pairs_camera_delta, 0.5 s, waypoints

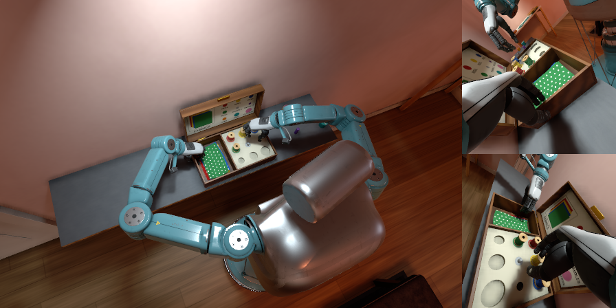R 102 -79 1124, -9 38 92, -97 -25 0, 31, tips 15 24 124, 21 69 125, 4 72 125. L -155 17 1140, -9 37 92, -90 36 -23, 23, tips 15 -28 124, 21 -66 126, 4 -66 126. Base. Camera 1136, 9 -38 -92

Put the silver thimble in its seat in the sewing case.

R: position x=+168 y=-98 z=+72 rotation rx=-1.6 ry=+5.7 rz=+12.9 grip=+3 thumb thumb_x=+0 thumb_y=-3 thumb_z=+0 index index_x=+0 index_y=+2 index_z=-1 middle middle_x=+0 middle_y=+0 middle_z=+0 | L: grip=-1 thumb thumb_x=+0 thumb_y=+1 thumb_z=+0 index index_x=+0 index_y=+0 index_z=+0 middle middle_x=+0 middle_y=+0 middle_z=+0
